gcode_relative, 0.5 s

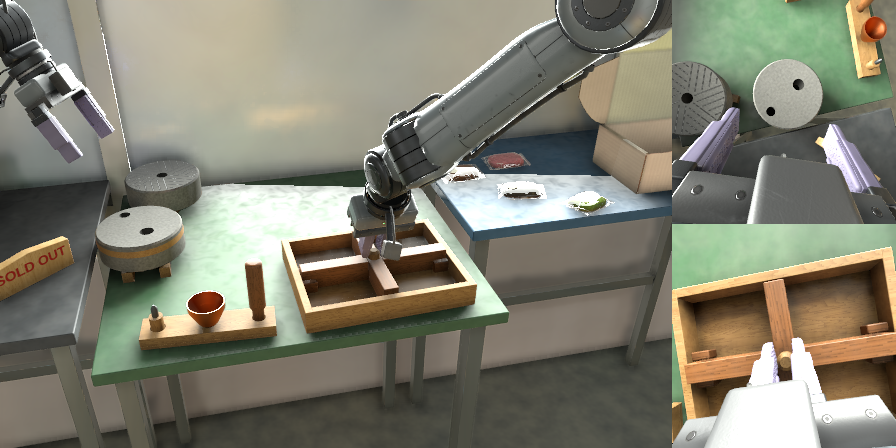R 112 -227 786, 46 0 -89, 0 -100 0, 19. L 324 204 940, -21 -45 -87, -90 43 0, 94. Base. Camera -728 40 1346, 84 -20 -51, -25 -97 -2

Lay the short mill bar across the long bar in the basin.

T1 G91 G1 X0.9 Y0.0 Z5.0 A0.0 B-0.2 C0.0 S42.6
